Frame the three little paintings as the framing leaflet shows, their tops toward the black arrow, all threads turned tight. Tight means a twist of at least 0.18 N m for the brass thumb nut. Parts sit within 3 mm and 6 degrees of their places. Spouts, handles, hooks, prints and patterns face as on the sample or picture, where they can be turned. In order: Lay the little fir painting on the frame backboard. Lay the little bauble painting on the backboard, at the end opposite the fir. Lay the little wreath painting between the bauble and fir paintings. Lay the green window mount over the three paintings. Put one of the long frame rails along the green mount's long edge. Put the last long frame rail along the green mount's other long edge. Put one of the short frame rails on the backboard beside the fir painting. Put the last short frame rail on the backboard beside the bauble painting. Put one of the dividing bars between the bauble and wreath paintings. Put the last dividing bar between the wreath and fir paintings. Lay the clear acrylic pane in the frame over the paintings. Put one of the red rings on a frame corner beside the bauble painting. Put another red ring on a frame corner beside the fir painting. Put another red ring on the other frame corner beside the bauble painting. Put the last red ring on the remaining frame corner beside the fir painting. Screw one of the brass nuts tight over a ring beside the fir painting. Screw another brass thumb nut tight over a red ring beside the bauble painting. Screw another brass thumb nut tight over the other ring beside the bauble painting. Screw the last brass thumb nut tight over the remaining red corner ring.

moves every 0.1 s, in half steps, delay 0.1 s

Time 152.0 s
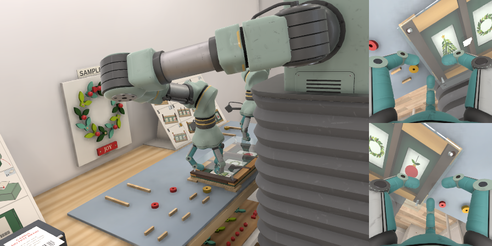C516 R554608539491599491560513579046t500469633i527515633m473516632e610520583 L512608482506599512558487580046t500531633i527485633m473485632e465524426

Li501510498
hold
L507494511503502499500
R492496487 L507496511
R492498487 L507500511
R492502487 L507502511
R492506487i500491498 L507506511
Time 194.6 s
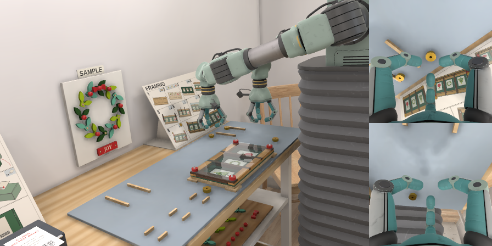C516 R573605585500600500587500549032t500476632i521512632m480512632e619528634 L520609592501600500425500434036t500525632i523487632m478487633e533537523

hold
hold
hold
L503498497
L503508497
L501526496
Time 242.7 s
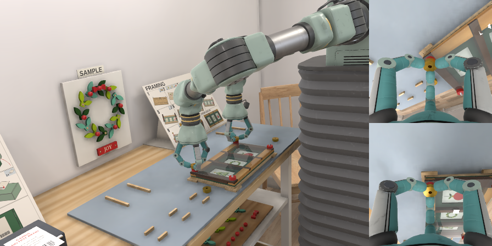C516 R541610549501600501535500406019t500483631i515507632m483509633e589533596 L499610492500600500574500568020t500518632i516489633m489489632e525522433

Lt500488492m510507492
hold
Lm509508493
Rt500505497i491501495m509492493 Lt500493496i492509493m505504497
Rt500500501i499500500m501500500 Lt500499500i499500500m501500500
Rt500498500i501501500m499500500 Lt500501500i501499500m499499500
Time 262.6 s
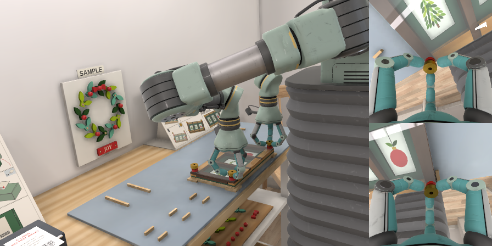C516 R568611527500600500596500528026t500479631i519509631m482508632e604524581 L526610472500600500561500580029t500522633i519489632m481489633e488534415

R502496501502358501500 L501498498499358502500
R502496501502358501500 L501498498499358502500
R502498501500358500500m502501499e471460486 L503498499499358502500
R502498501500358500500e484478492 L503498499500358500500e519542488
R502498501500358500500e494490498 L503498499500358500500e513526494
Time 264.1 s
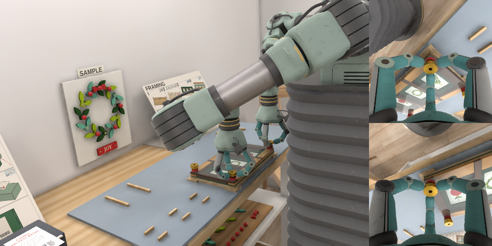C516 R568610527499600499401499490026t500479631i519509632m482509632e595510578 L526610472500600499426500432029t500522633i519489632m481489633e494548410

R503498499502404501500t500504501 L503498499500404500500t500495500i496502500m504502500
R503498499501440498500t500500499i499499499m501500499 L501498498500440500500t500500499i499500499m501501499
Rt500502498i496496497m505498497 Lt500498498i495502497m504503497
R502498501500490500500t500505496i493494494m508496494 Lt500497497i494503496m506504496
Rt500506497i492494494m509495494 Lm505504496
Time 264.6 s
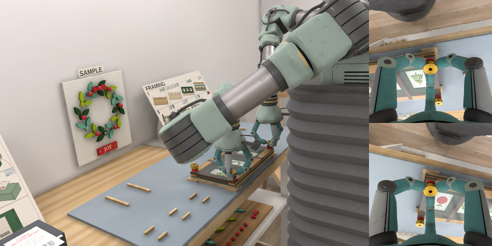C516 R568610527500600500420500440021t500481632i516510632m484509632e590504575 L526610472501600499471500404022t500519632i517491632m484490632e497554408

Ri493494495 Lt500496498i493503496m506504496
Rm507496495 Lm505504497
R504496499500516500500 L503496499500516500500
R504498499500544500500 L503496499500546500500i493502497
R504498499500578500500 L503496499502582501500
R504498499500608500500 L501496498502614501500e475452510
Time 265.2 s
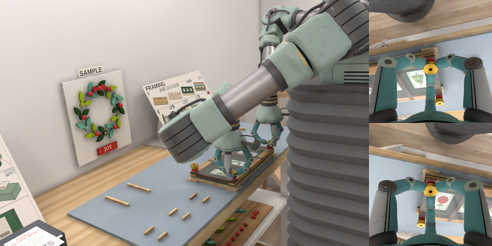C516 R568610527500600500416500446020t500482632i516509632m485509632e591505575 L526610472501600499465499407020t500518632i516491632m484491632e497554409

R503496499500628500500 L501496498502634501500
R503496499500638500500 L502496501500644500500t500496498i494504496m507504496
R503496499499642502500 L502496501500648500500i493505496m508504495
R503496499499642502500 L502496501501650498500t500495497i492505495m509505494
R503496499499642502500t500504497m505495496 L502496501501650498500
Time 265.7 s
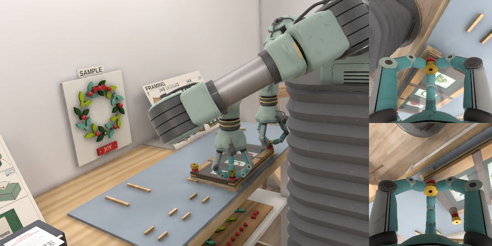C516 R568610528500600500404500527020t500482632i516509632m485509632e598515579 L526610472500600500405500468020t500518632i515491632m484491632e492544411

R503496499500642500500t500503498i494496497m504495497 L502496501501650498500
R501498498500642500500t500504497i493496496m505495496 L502496501500650500500
R501498498500642500500t500505497i493495495m506495496 L502496501500650500500e484440533
R503498499499642502500 L502496501500650500500
R503496499499642502500 L504496499500650500500
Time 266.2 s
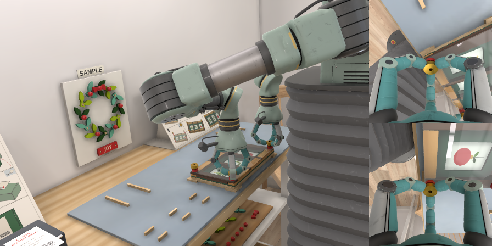C516 R568610528501600500469500595020t500482632i516508632m485509632e605526581 L526610472500600500425500566020t500518632i515491632m484492632e488533416

R501496498499642502500 L504496499501650498500
R501496498500642500500 L504496499501650498500
R501496498500642500500 L503496499501650498500e495438539
R501496498500642500500 L503496499500650500500
R500496500500642500500 L503496499500650500500
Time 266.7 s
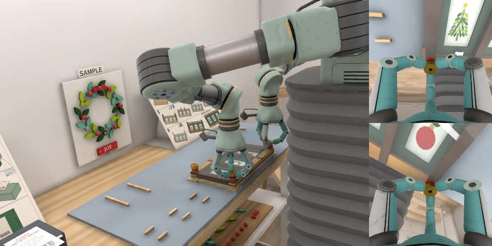C516 R568610528500600500562500578020t500482632i516508632m485509632e612537580 L526610472501600500519500598020t500518632i515491632m484492632e486522422

R500496500499642502500 L503496499500650500500
R500496500500642500500 L503496499500648500500m510504494e504452537
R501496498500642500500e517540487 L503496497500648500500e503474520
R501496498500642500500e507522492 L501496496500648500500e500492506
R501498498500644500500e501508498 L501496496501650498500e500498500
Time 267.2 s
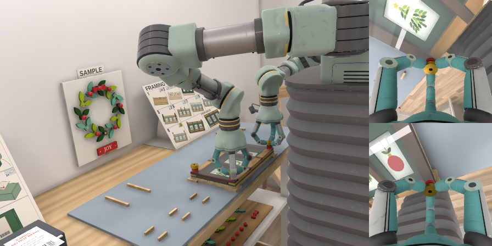C516 R568610528500600499600500491020t500481632i516508632m485509632e617547578 L526610472500600499594500534020t500518632i515491632m484491632e487511430

R501496498500644500500t500506497m506494495e500502500 L501496496501650498500e501500498
R503496499500642500500e497498501 L501496496500650500500e501494503
R503496499500642500500e500500500 L501496496500650500500e501496503
R503496499500642500500e500500500 L501496498500650500500e501496503
R503496499498644499500e500498500 L501496498500638500500e500496500
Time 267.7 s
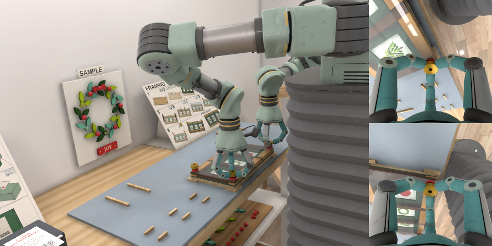C516 R568610527499600500547500412020t500481632i516508632m484508632e617548577 L526610472500600499577499436020t500518632i515492632m485491632e487511431

R503496499498642499500e500500500 L499496497500614500500e500498500
R504496499498630499500e503504499 L499496497500566500500t500497499i495502498m505502498
R504496499500610500500 L499496497500504500500t500500501i499500500m501500500
R504496499500562500500t500503498i497497498m503497498 L501496498500442500500t500502500i501499500m499499500
R505496498500502500500t500499500i500499500m501500500 L501496498499396502500t500503499i502499499m498499499
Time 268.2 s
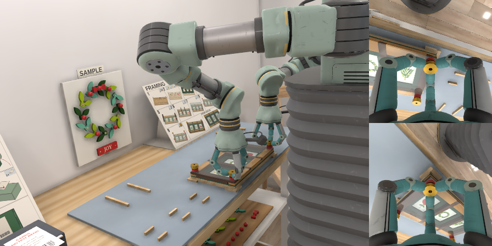C516 R568610528499600500457500410020t500482632i516508632m484508632e618549577 L526610472500600499519499402021t500519633i516491633m484491633e487511431

R503496497500442500500t500498500i501500500m499500500 L501496498499372502500t500503499i502499499m497499499
R503496497500398500500t500497500i502501500m498501500 L501498498499362502500
R503498499500372500500i502501499m498501499 L501498496500358500500i501499500
R502498501500360500500 L501498498500358500500
R502498501502358501500 L501498498500358500500i501499500
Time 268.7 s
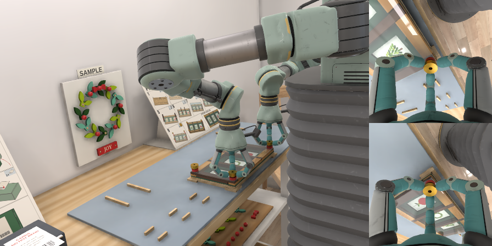C516 R568610527499600500487500401025t500478632i518510632m482509632e616545578 L526610472500600499585499447027t500522632i519490632m481489632e486520424

R503496499502358501500i501500500m499501500e470440513 L501498498499358502500
R503496497502358501500 L503498499499358502500m500500501
R503496499501358498500i501501501 L503498499499358502500
R503498499501358498500 L503498499499358502500
R500498500500358500500m500501501 L503498499499358502500
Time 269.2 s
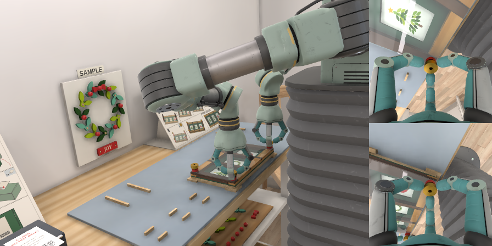C516 R568610527499600500576500435028t500478632i519510632m481510632e611534581 L526610472501600499591500542029t500522632i520489632m481489633e488531417

R501498498500358500500t500499501 L501498498499358502500
R501496498500358500500 L501498498499358502500e519558475
R503496499502358501500 L501498498501358503500
R503496499502358501500e462442493 L503498499499358502500
R503498499500358500500 L503496499499358502500
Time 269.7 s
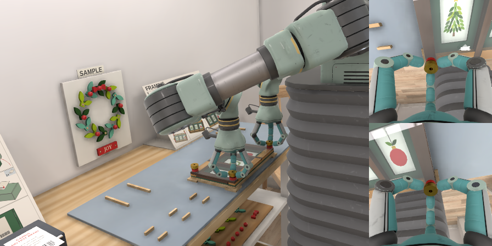C516 R568610527500600500596500528029t500477633i519511632m481511633e604524581 L526610472501600499515501599029t500522632i520489632m481489633e491542412

R503496499500358500500 L503496499499358502500e514532490
R502498501500358500500 L503496499499358502500e508516496
R502496501500358500500e467452486 L503498499499358502500e502502501
R503498499500358500500e480474491 L503498499499358502500e500500500
R503498499500360500500e489488494 L503498499499358502500e499498504
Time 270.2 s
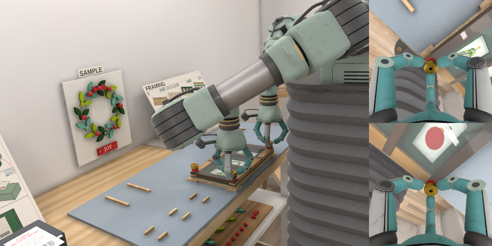C516 R568610528500600500529500596029t500477633i519511632m481511633e597512579 L526610472500600499426501567029t500522632i520489632m481489633e494548410

R503498499502358501500e493492495 L503498499499358502500e500502500
R502498501502358501500e496496499 L502498501500358500500e499500502
R501496498502358501500e498498499 L502496501502358501500e501502498
R501496498500358500500e500500500 L503496499500358500500e502504501
R501496498500358500500e502502501 L503496499499358502500
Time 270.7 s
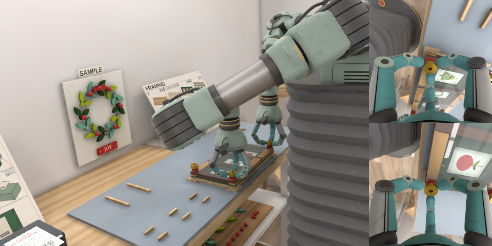C516 R568610528500600500437500577029t500477633i519511632m481511633e595510578 L526610472500600500403500475029t500522632i520489632m481489633e494548410

R503498499500358500500e500498500 L503498499499358502500
R503498499500358500500e496492499 L503498499499370502500t500495501i496502501m505503500
R503498499502358501500 L501498498500390500500
R503498499502368501500t500505500i496498500m505497500 L501498498500422500500i496502500
R503498499502390501500 L501498498500456500500t500500499m502502498
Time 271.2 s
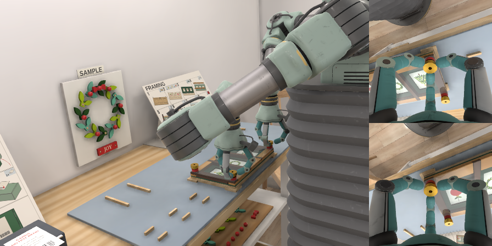C516 R568610527500600500401500490029t500477633i519511632m481511633e595509577 L526610472500600499463499407023t500519633i518490633m483490633e497554409

R503498499500422500500t500505500i496498500 Lt500498497i495502496m505504495
Rt500500499i499500499m502499498 Lt500496496i491504494m508506494
R503498499500482500500t500502498i497498497m505498496 Lt500495497i491505494m508506494
Rt500504496i493496495m509496494
Rt500506497i492495495m510495494 Li492504495
